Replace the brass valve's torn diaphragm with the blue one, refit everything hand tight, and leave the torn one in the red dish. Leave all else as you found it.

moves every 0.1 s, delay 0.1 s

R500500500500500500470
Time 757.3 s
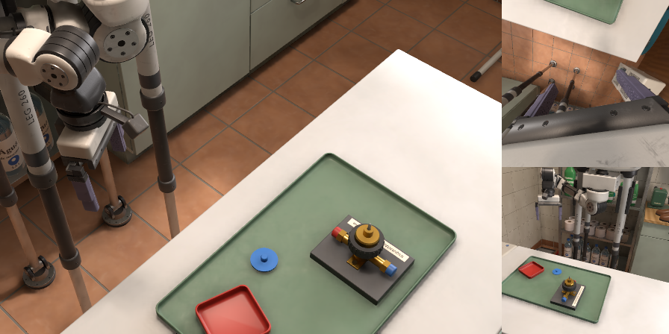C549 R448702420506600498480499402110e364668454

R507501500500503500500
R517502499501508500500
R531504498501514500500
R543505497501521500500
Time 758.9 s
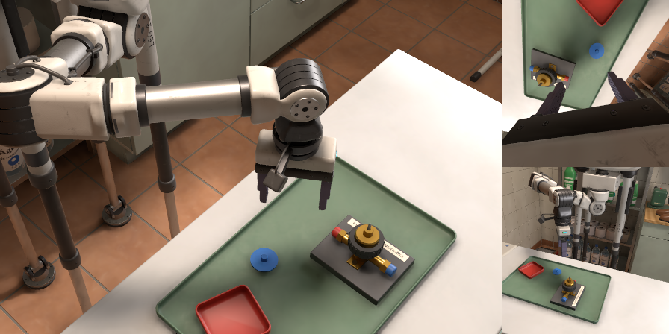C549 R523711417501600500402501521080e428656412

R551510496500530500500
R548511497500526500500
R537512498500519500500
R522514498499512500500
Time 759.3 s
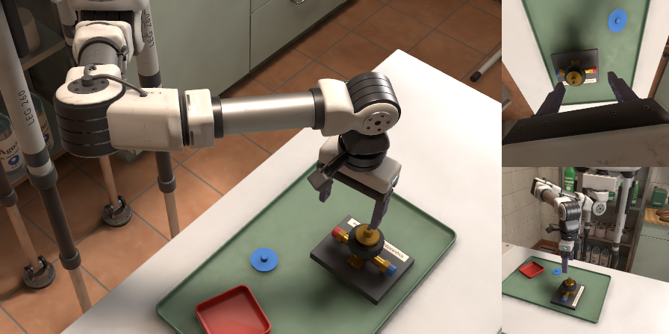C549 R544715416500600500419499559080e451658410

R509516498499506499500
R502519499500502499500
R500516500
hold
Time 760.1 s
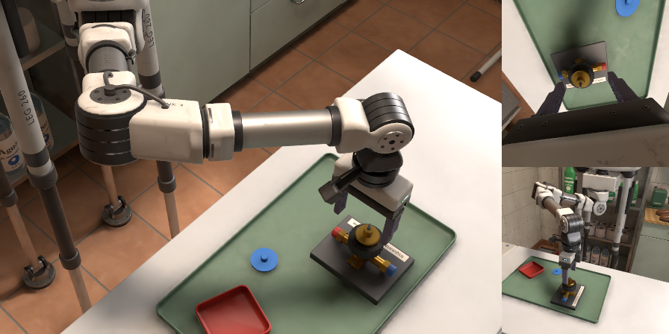C549 R548723416500600500424500565080e457662410

R507512498500529500500
R507518499500529500500
R505522499500521500500
R503520499500511500500
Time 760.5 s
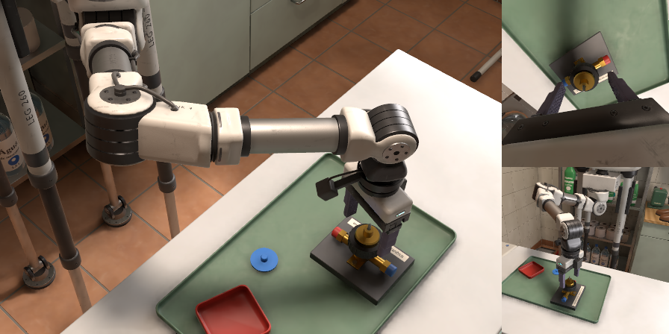C549 R550729415500600500451500587075e460662410

R501514500
R500507500
R500503500500500500460
R500501500500500500460
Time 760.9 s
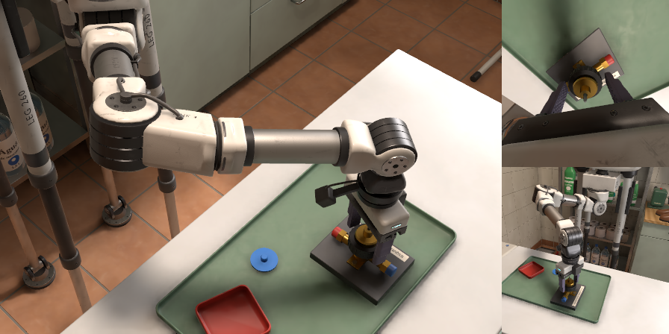C549 R551735415500600500457500590063e461665410

R500500500500500500460
R500500500500500500490
R500500500500500500490
R500500500500500500490
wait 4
R500501500500491500500
R500502500500482500500
R500502500500471500500
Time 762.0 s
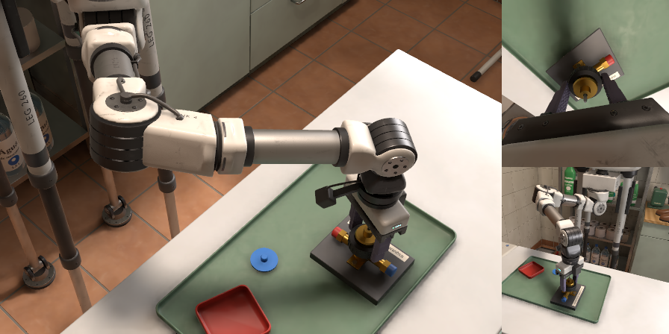C549 R551735415500600500453500588058e461665410

R500502500500462500500
R500502500500454500500
R500502500500449500500
R500501500500447500500e499512497
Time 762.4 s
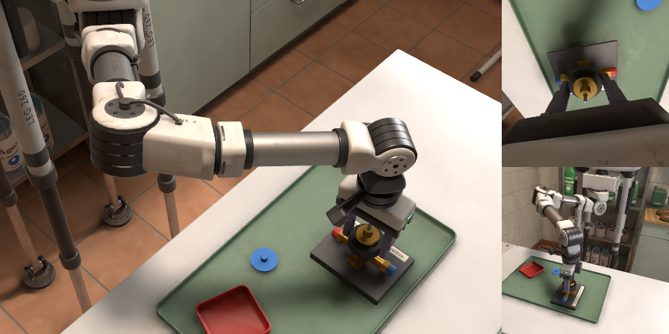C549 R551735415500600500415500553058e461667409

R500501500500447500500
R500501500500447500500
R500500500500447500500
R500500500500447500500
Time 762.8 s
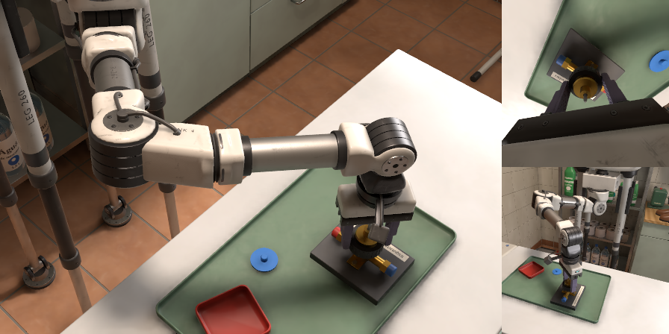C549 R551734415500600500403500477058e460671408

R500500500500447500500
R500500500500447500500
R500500500500447500500
R500501500500447500500
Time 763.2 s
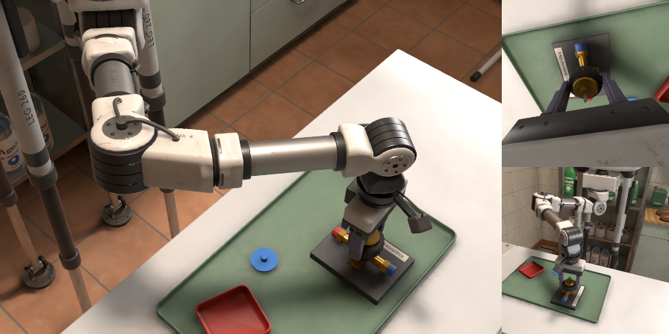C549 R551734415500600500448500415058e460674408

R500501500500447500500
R500501500500448500500
R500501500500448500500
R500501500500447500500
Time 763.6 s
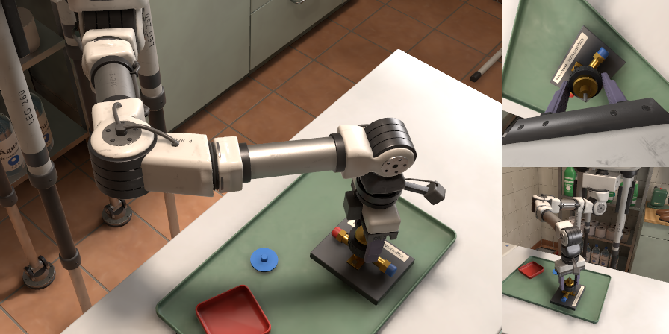C549 R551734415500600500524500403058e460676407

R500501500500447500500
R500501500500447500500
R500501501500448500500
R500501501500448500500
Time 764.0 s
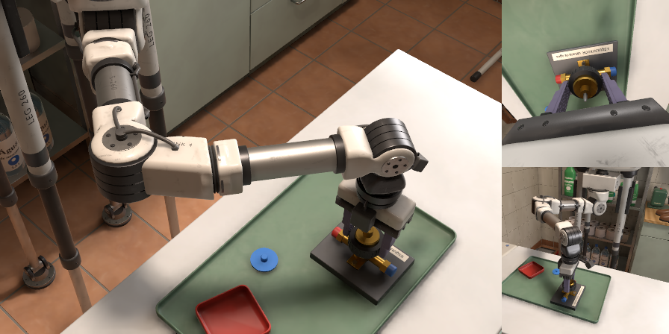C549 R551734415500600501586500448058e460678407

R500501500500447500500e502506500
R500501500500447500500
R500501500500450500500
R500501501500462500500
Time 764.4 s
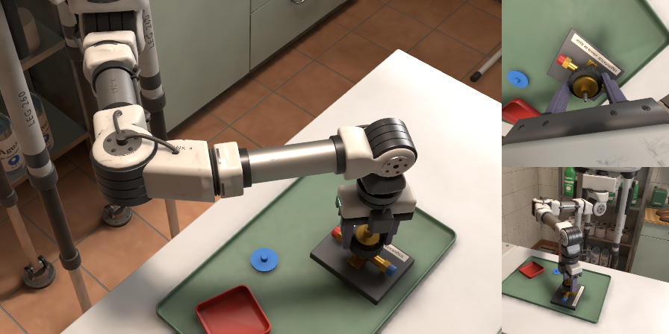C549 R551734415500600501597500524058e460680407

R500501501500476500510
R500501501500487500509
R500501500500494500500
hold
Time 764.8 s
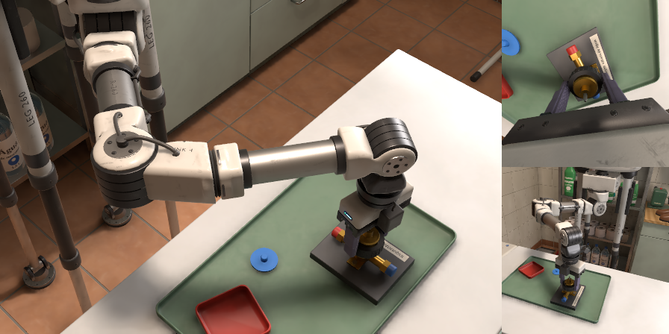C549 R551734415500600501579500561066e460681407

R500500500
hold
hold
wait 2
R500500500500523500500
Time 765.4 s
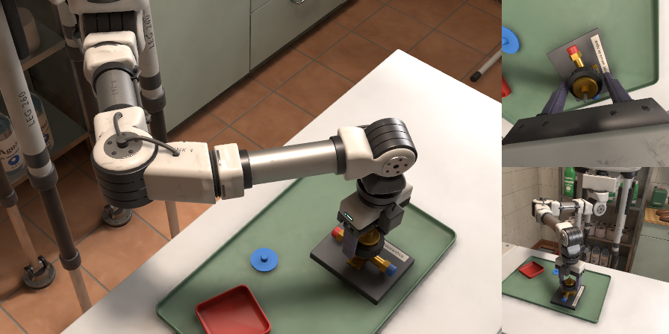C549 R551734415500600500578500562067e460681407

R500500500500545500500
R500500500500553500500
R500500500500554500500e501498500
R500500499499555500500
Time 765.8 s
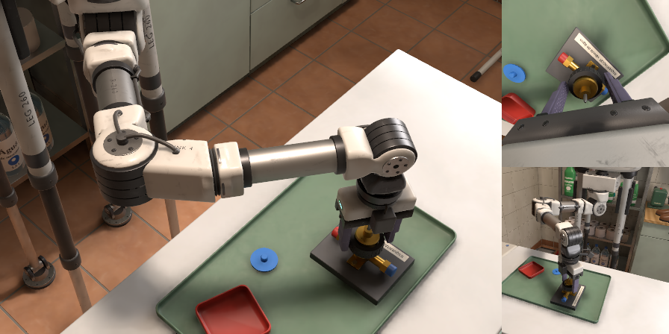C549 R551734415500600501599500514067e460679407

R500500500499555500500
R500500500500554500500
R500500500500554500500
R501500500500554499500
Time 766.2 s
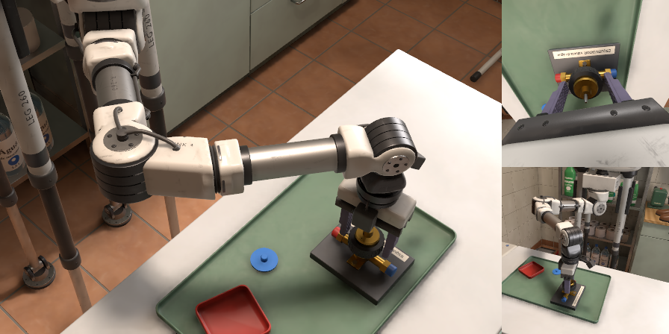C549 R551734415500600500578500437067e460678407

R501500500500554499500e499498500
R500500500500555500500
R500500500500555500500
R500500500500554500500
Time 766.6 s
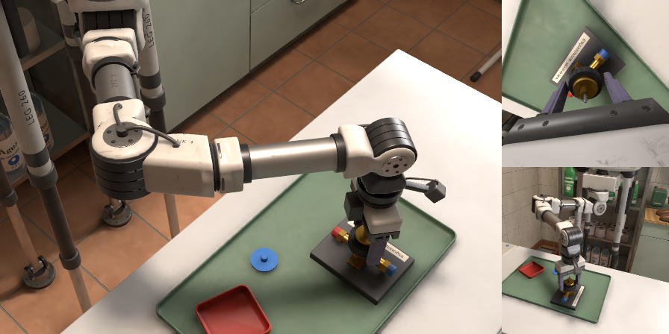C549 R551734415500600500508500400067e460676407

R500499499500554500500
R500499500500554500500
R500500500500554500500
R500500500500554500500
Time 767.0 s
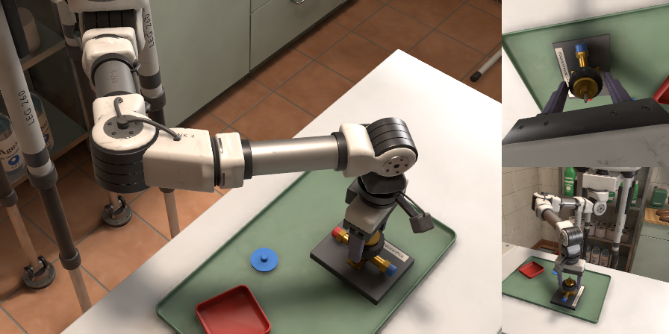C549 R551734415500600500433500426067e460673408

R500500500500555500500e501495501
R500500500500555500500
R500500500500554500500
R500500500500554500500
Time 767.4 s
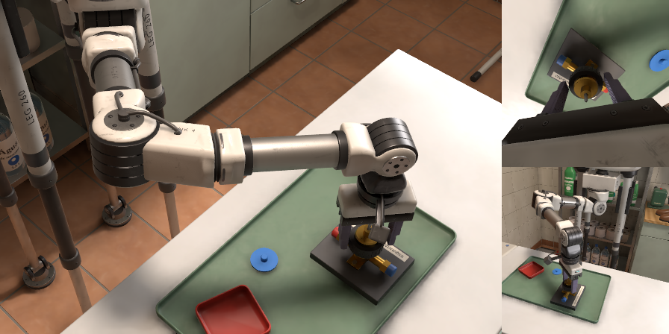C549 R551734415500600500400500498067e461670409

R500500500500552500500
R500500500500539500500
R500500499500524500460e500499500
R500500500500512500460
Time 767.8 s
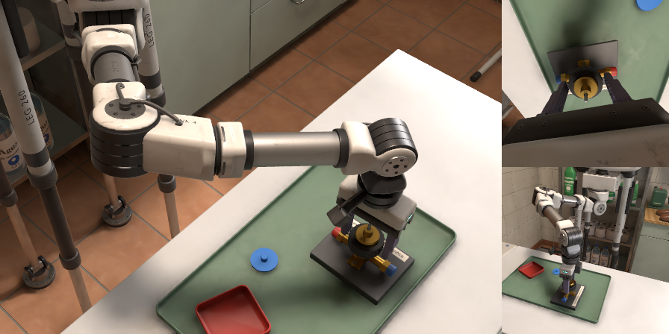C549 R551734415500600500423500564067e461667409

R500500500500505500460
hold
R501500499500501500490
R501500499499500500490
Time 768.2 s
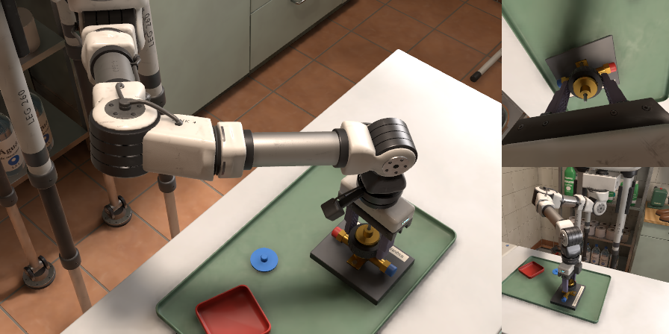C549 R551734415500600500431499573058e461667409

R501500499499500499490
hold
hold
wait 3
R501500499500477500500
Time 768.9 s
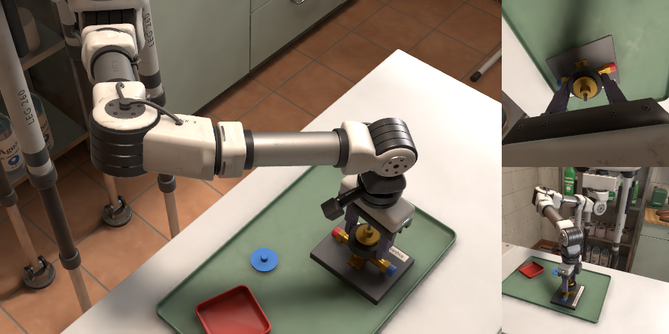C549 R551734415500600500432499573058e461667409

R501500499500454500500
R501500499500446499500
R501500499500445499500
R501500499500444500500
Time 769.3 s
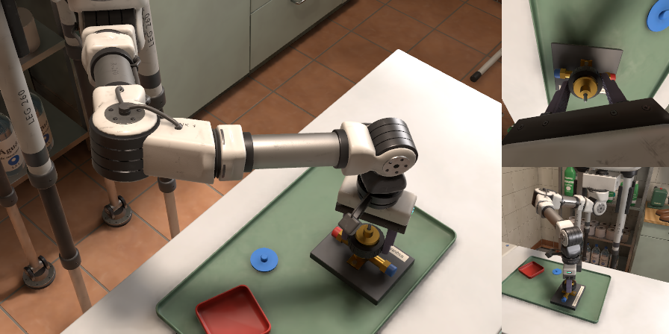C549 R551734415500600500404500529058e461669409

R501500499500445500500
R501500499500445500500
R501500499500444500500
R501500499500444500500
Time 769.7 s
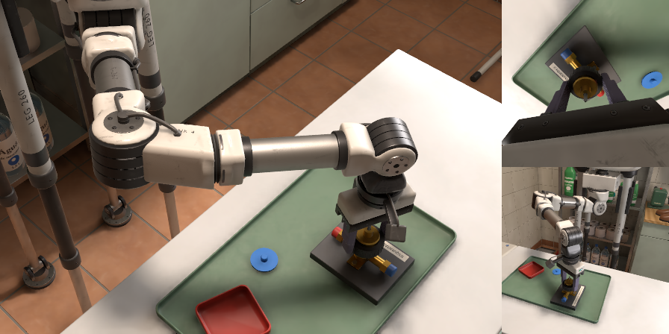C549 R551734415500600500413500451058e461672408

R501500500500445500500
R501500500500445500500e500509499
R501500500500444500500
R501500500500444500500
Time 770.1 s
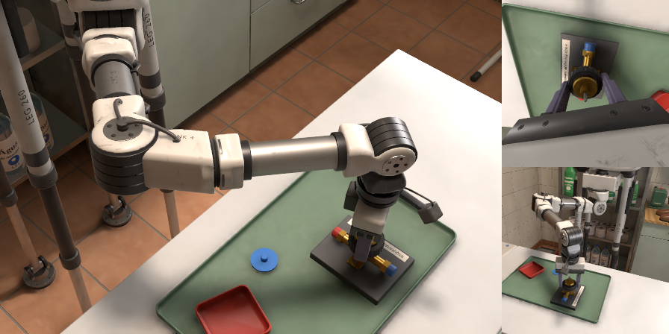C549 R551734415500600500476500403058e460675408

R501500500500445500500
R501500500500445500500
R501500500500444500500
R501500500500444500500
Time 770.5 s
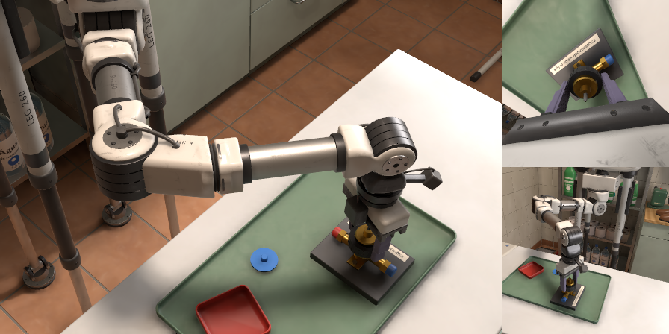C549 R551734415500600500554500416058e460677407

R501500500500445500500
R501500500500445500500
R501500500500444500500
R501500500500444500500
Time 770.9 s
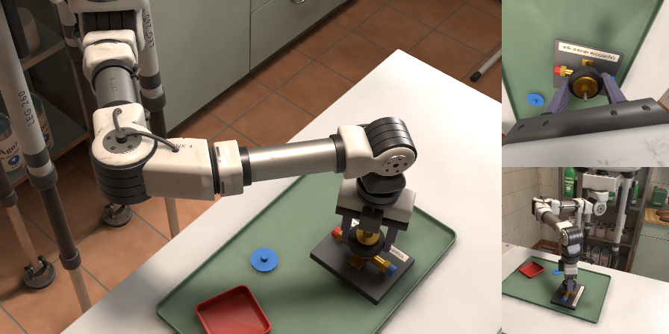C549 R551734415500600500598500482058e460679407

R501500500500447501500
R501500500500460501500
R501500500500475500510
R501500500500486500509
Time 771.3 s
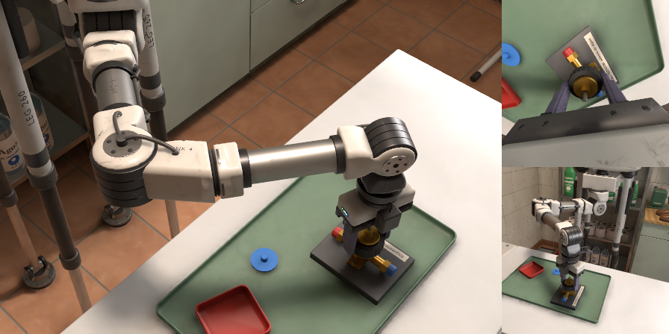C549 R551734415500600500586500551058e460680407

R501500500500493501500
hold
hold
hold
